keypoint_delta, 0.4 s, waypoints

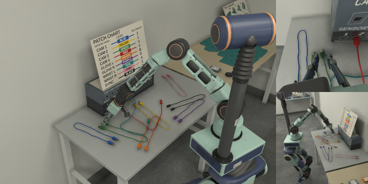R -177 1109 1329, -44 87 22, 45 0 89, 28. Base. Camera 1149, 0 57 82, 100 0 0

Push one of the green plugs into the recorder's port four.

R500516499499500501499500501 B500500500
